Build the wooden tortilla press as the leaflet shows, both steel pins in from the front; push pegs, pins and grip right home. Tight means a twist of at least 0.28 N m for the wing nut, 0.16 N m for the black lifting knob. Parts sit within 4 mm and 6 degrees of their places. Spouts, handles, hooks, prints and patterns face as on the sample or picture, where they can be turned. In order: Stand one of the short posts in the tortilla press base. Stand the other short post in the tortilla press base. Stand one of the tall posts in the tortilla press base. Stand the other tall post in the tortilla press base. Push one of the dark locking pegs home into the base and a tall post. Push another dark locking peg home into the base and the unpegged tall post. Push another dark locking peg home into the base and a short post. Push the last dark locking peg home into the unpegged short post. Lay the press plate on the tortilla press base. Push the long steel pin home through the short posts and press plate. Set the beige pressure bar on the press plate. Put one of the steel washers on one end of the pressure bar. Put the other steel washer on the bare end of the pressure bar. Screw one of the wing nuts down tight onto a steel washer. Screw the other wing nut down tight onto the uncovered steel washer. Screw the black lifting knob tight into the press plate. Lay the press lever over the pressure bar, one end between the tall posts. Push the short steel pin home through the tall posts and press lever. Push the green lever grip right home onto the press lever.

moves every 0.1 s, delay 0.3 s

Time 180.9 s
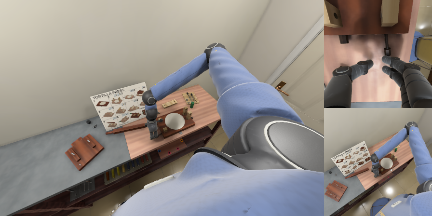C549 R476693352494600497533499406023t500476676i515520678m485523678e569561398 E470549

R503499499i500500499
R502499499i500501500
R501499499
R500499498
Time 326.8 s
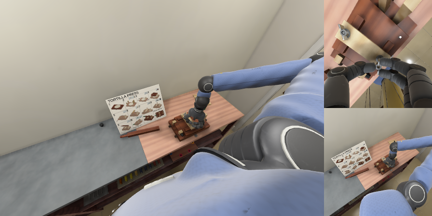C549 R554674360499600502586502448006t500484658i515512660m485512660e654551345 E470549

hold
hold
hold
R498498499
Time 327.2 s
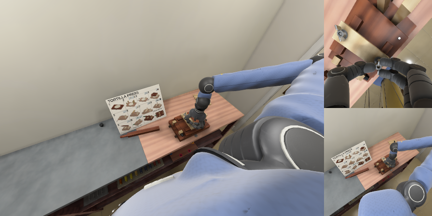C549 R556675360500600503586501448006t500484658i515512660m485512660e655552344 E470549

hold
hold
hold
R501500501500499500500
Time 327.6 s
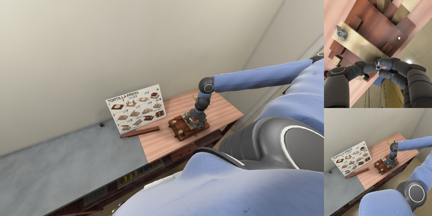C549 R555675360500600503586502448006t500484658i515512660m485512660e654552345 E470549

R502501504
R502501502500499500500
hold
hold
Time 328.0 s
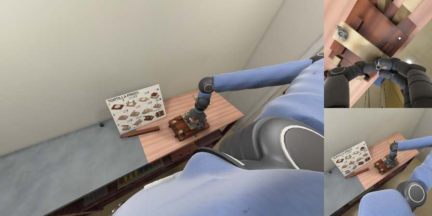C549 R556675361500600503586501449006t500484658i515512660m485512660e655552344 E470549

R499498499
hold
R499500499
R499501498
R499502498
